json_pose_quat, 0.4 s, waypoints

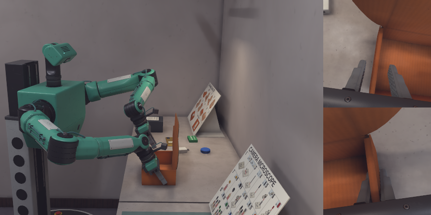R 663 -187 23, 53 13 -84, 25 -97 1, 11. L 564 20 108, 48 12 -87, 24 -97 0, 40. Base. Camera 968 -1652 757, -21 94 -26, 98 22 2
{"right": {"position": [0.663, -0.187, 0.023], "rotation": [0.033, -0.951, -0.123, -0.281], "gripper": 0.011}, "left": {"position": [0.564, 0.020, 0.108], "rotation": [0.029, -0.959, -0.118, -0.254], "gripper": 0.040}, "base": [0.000, 0.000, 0.000]}

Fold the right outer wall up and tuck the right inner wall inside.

{"right": {"position": [0.651, -0.190, 0.045], "rotation": [0.032, -0.957, -0.124, -0.262], "gripper": 0.034}, "left": {"position": [0.572, 0.110, 0.105], "rotation": [0.022, -0.977, 0.068, -0.202], "gripper": 0.087}, "base": [0.000, 0.000, 0.001]}
